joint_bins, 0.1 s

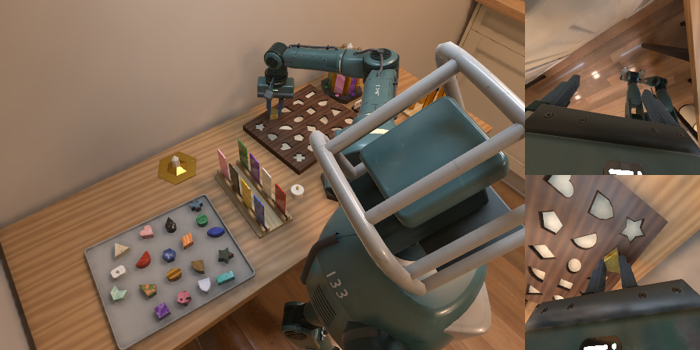R joints 93 104 -106 82 91 -77 -114, 262 -660 54, 1 0 -100, 100 5 1, 23. L joints 5 104 9 126 110 -93 37, 311 362 233, 0 0 -100, 0 -100 0, 110. Torso joints 422. Base. Camera 208 296 922, 6 -62 -78, -99 -10 0

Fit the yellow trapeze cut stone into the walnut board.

127 127 127 127 129 130 127 0 128 128 128 128 128 128 128 255 128 128 128 128
